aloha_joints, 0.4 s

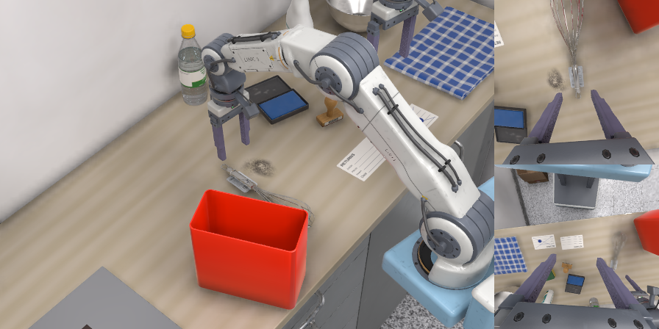R joints -36 12 82 0 86 36, 601 49 322, 0 0 -100, 0 100 0, 80. L joints 12 44 74 0 65 -8, 782 296 101, -5 -1 -100, -8 100 -1, 56. Torso joints 738. Camera -133 914 1215, 56 -40 -73, -61 -79 -3
[0.218, 0.767, 1.298, 0.000, 1.130, -0.140, 0.70, -0.630, 0.212, 1.434, -0.001, 1.495, 0.630, 1.00, 0.738]

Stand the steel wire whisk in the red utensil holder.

[0.213, 0.832, 1.270, -0.010, 1.125, -0.114, 0.70, -0.629, 0.212, 1.434, 0.000, 1.496, 0.630, 1.00, 0.739]
